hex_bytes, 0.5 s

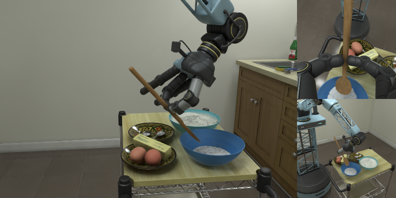R 49 226 683, -59 75 -31, -39 6 92, 3, tips 0 -17 157, 30 126 156, 0 10 159, -30 126 155. Camera 392, 0 28 96, 100 0 0

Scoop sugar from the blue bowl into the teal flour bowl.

6C280B92780582B801FFF800800800800800800800800800800800800
